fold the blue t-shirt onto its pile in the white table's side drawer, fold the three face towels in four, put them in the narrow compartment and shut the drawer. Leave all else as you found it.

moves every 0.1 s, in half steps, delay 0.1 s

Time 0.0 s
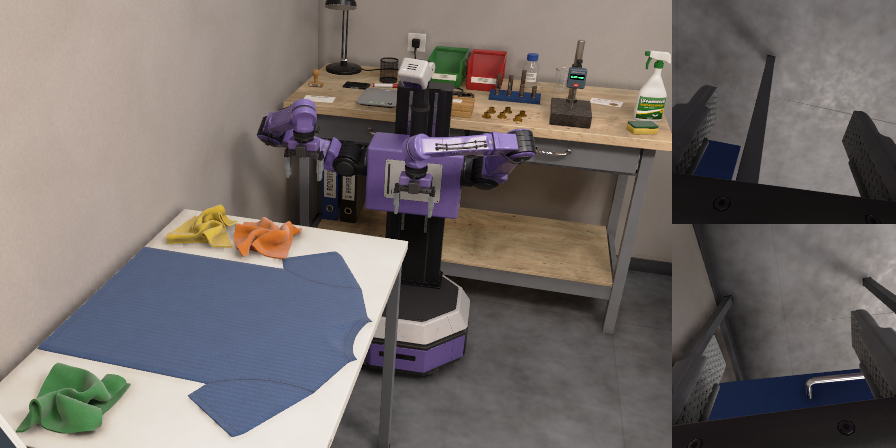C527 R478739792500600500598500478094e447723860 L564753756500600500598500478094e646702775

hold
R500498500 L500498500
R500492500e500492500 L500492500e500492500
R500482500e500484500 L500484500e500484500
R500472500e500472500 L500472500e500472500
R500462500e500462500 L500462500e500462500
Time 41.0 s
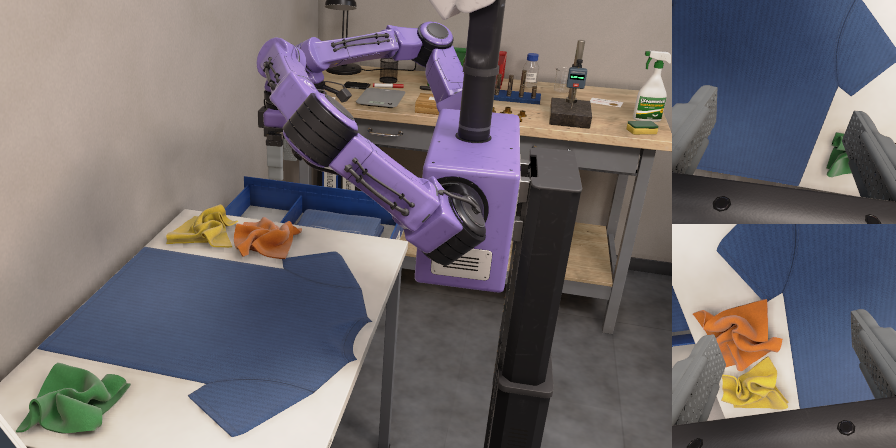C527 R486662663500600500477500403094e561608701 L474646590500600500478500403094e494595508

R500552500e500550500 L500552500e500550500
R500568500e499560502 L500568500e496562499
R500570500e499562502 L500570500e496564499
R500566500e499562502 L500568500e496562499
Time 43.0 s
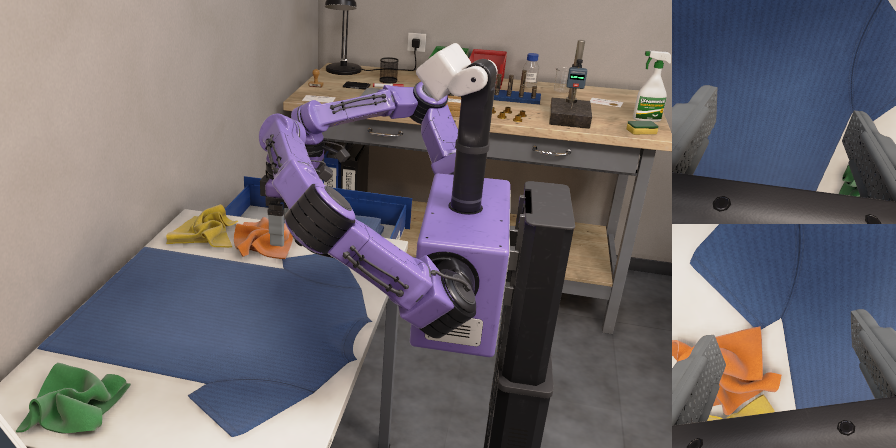C527 R486699662500600500477500403094e561645701 L474683590500600500478500403094e494632508

L500502500
hold
R502502501500500500497 L501502498500500500497
R504510507499488504500 L496508480503488497500
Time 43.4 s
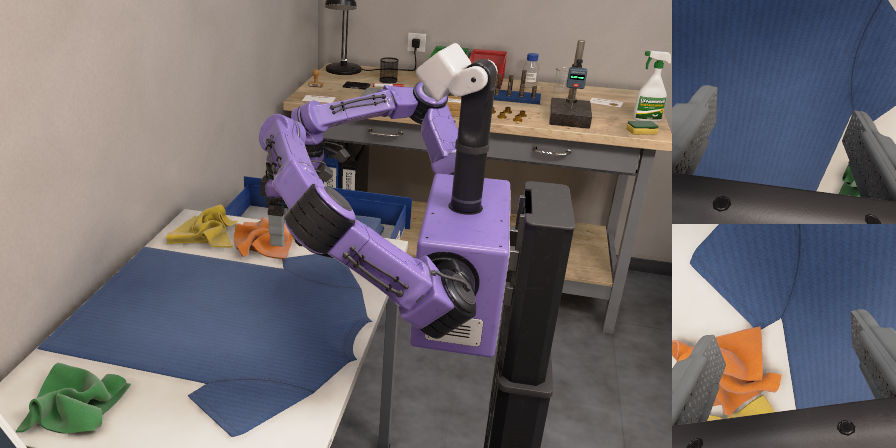C527 R486699663500600500477500403093e561645701 L474683590500600500478500403091e494632508

R506524516495476509495 L487514459505476491497
R508534523492464512500 L479522437508462488500
R508542528492456514497 L474524425508456486497
R510542530491454516500 L474526421509454484500
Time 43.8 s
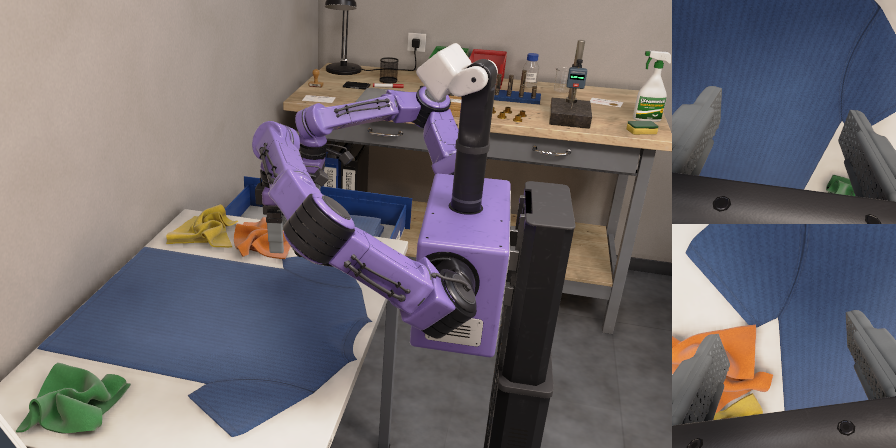C527 R487703665496600497489497401085e563649704 L472685584504600503490503401085e494634503

R510544530491454516497 L474526421509454484496
R512544529491454516500 L474526421509454484500
R510544528492454514497 L474526421509454484497
R510544528492454514500 L474526421507454483500
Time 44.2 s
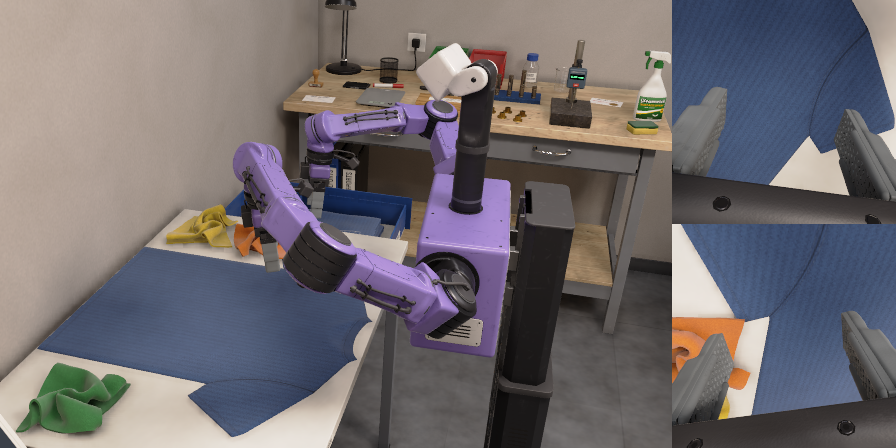C527 R488709669489599490514492401079e570660708 L468689572510599510515508401078e494640491

R510544528492454514497 L474526421507454483497
R512544529491454516500 L473526423507454483500
R512544531491454516496 L473526423509454484497
R512542529491454516500 L473524423509454484500
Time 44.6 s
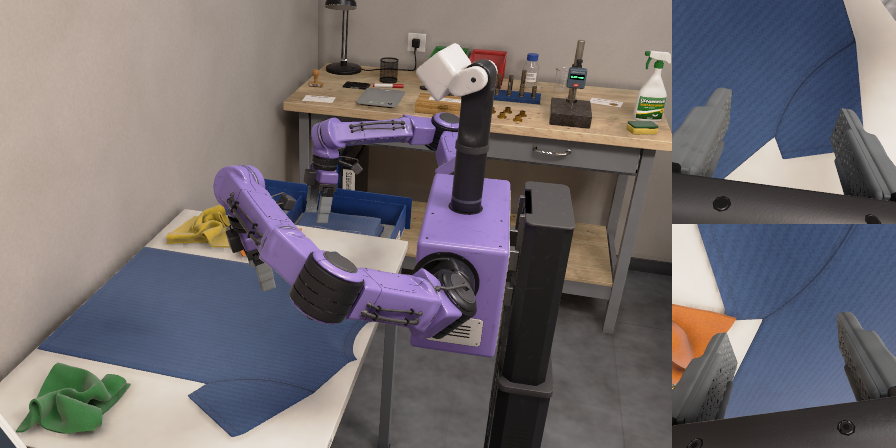C527 R490717674484597481541489410072e578671711 L463693559516597519542510410072e498648477

R512542529491454516497 L471526422509454484497
R512542529491454516500 L471526422509454484500
R514542529491452516497 L471526422507454485497
R514544529491452516500 L471526422507454485500
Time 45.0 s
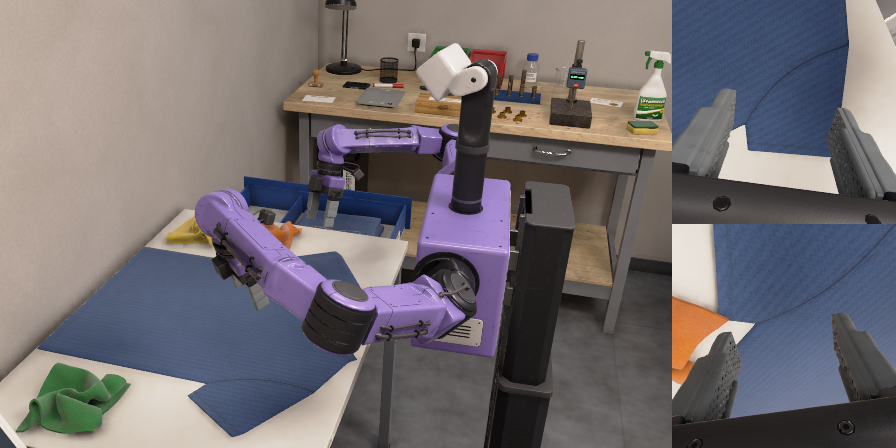C527 R492723679482594472563490423066e584678711 L459697547518594528563510423066e503655468

R514544529491452516497 L471524422507454485496
R514544529491454516500 L471524422509452484500
R514542529491454516497 L469524422509452484497
R514542529491454516500 L469526422509454484500
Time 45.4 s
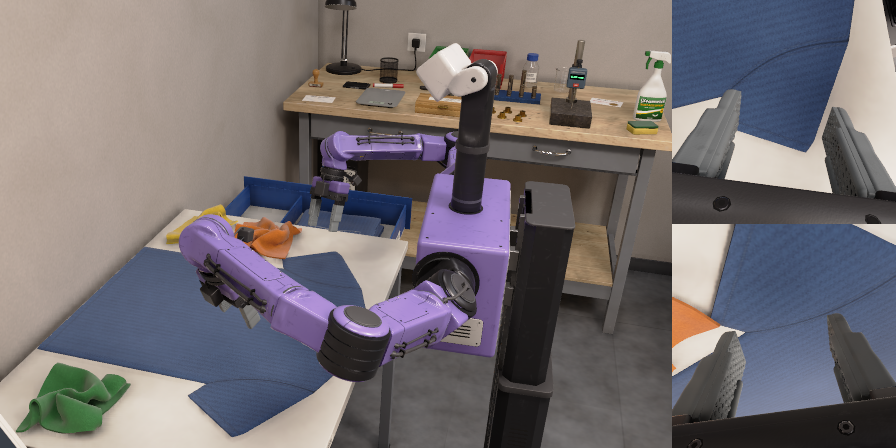C527 R494730683482591463581492442060e588682711 L455701535518591537581507442059e508661461

R514542529491454516497 L469526422509454484497
R514542529491454516500 L469524422509454484500
R514542529491454516500 L469524424508454486500
R512532522494464513500 L476518441505464489500
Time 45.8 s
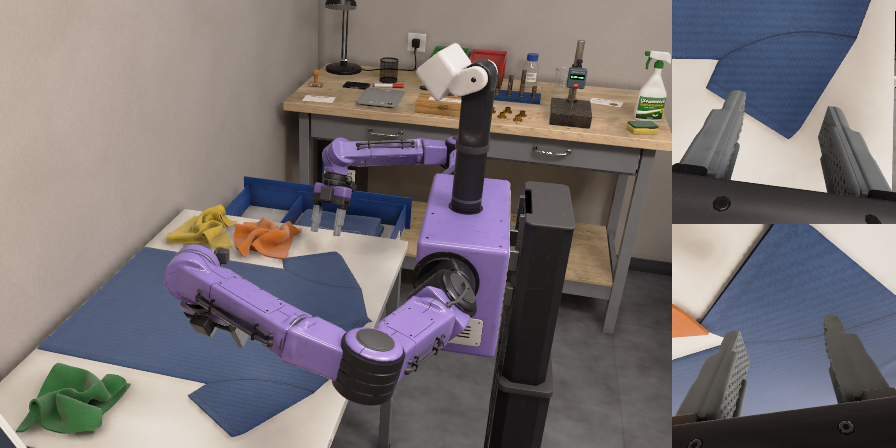C527 R496736688484588455593497463057e589684710 L450705523516588545593502463056e513667456

L486512462
L494506484
hold
hold
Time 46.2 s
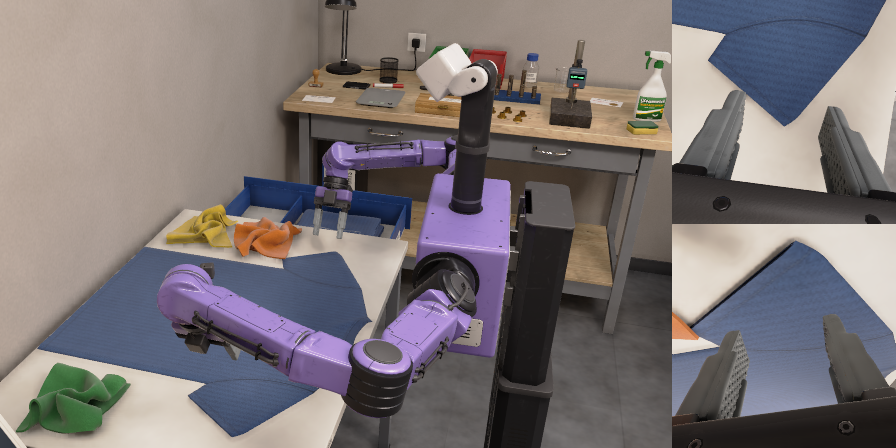C527 R497739689486587452596500472057e588684710 L448706519514587548596500472056e515669455

hold
R502522492
R504542487
R506562481
R506568481
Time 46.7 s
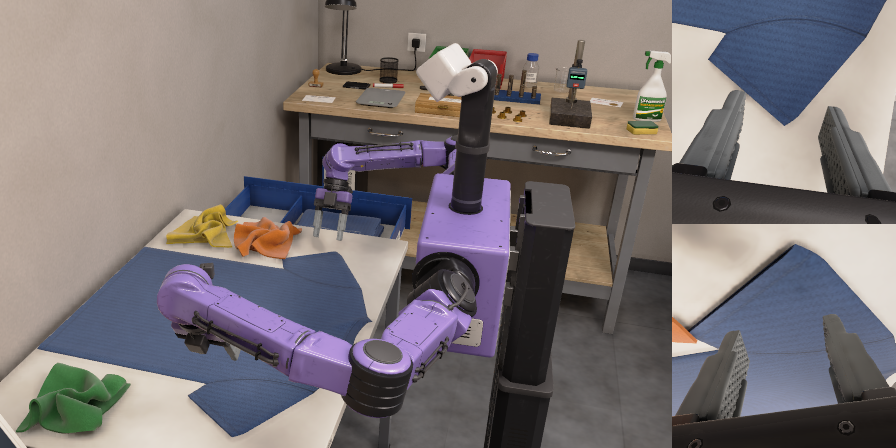C527 R497742688486587452596500472057e588684710 L448706518514587548596500472056e515669455

R505558485
R502546492
R501534496
R500528500
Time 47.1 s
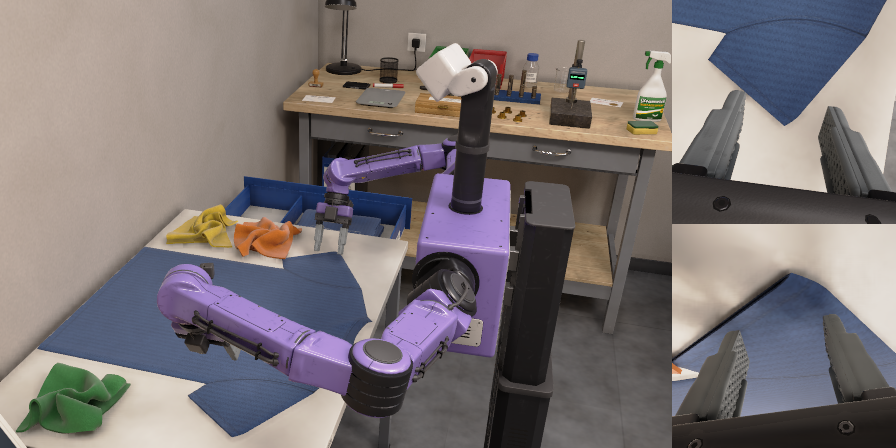C527 R498751686486587452596500472057e587683711 L448706519514587548596500472056e515669455

hold
hold
hold
hold
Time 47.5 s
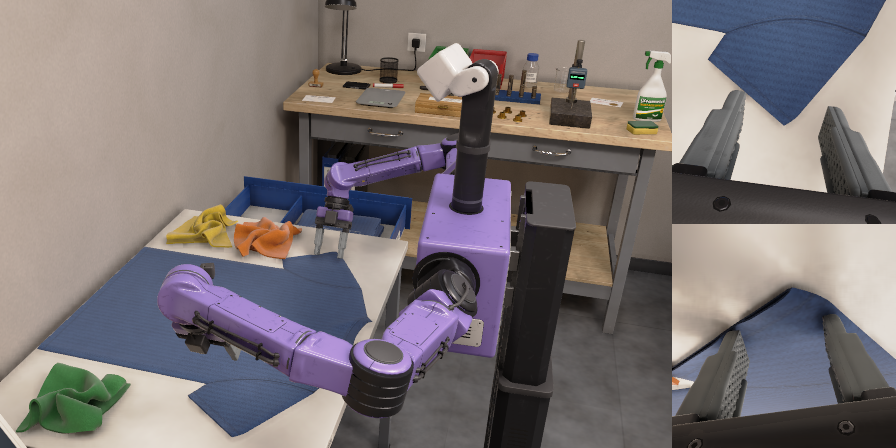C527 R498752686485587452596501472056e587683711 L448706518513587548596500472056e515669455

R500508500501500498490
R500506500501500498490
R500506500501500498493
hold
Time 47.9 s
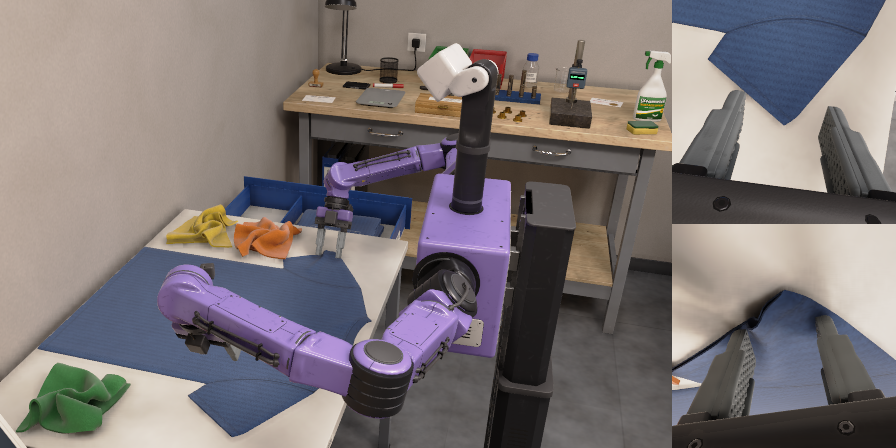C527 R498752686486587452596501472046e587683711 L448706518514587548596500472056e515669455

hold
R502506501498500499494
hold
hold
